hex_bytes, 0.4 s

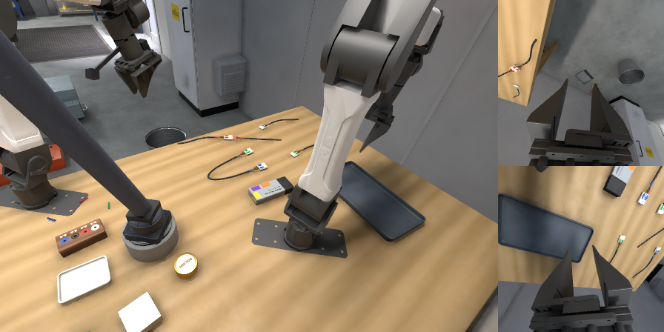R 266 328 485, -17 98 0, -87 -15 47, 39. L -308 333 710, 22 96 19, -81 7 59, 44. Camera 464, 4 64 76, 100 -6 0

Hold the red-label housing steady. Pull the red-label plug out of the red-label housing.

740BCC90F6D190CB1C7AE6FB5AB8A493366FAC669D
